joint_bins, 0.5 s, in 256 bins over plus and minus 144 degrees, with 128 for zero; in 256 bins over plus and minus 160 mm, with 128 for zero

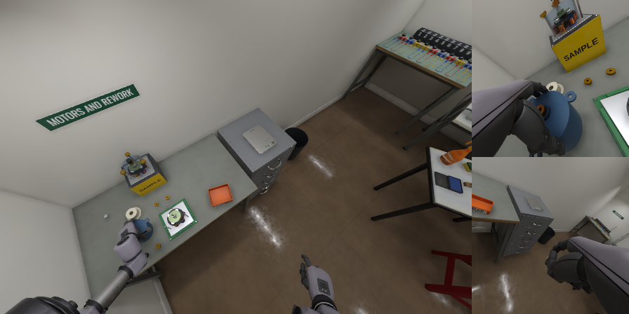R joints -44 -8 134 -2 -53 -7, 231 -250 246, 0 0 -100, 100 0 0, 0, tips 32 78 94, 26 110 121, 5 41 64, -11 37 59, -27 36 54. L joints -39 24 87 -26 -46 104, 160 512 97, 0 0 -100, -35 -94 0, 96, tips 11 -5 125, 27 -119 117, 5 -122 123, -11 -40 66, -27 -38 59. Torso joints 702. Base. Camera 223 21 1019, 47 15 -87, 31 -95 0

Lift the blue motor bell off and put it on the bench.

128 128 128 128 128 128 0 128 128 128 128 128 128 128 128 128 128 128 128 128 128 128 130 127 123 125 132 131 228 128 128 128 128 128 128 128 128 128 128 128 128 128 128 128 128 128 128 128
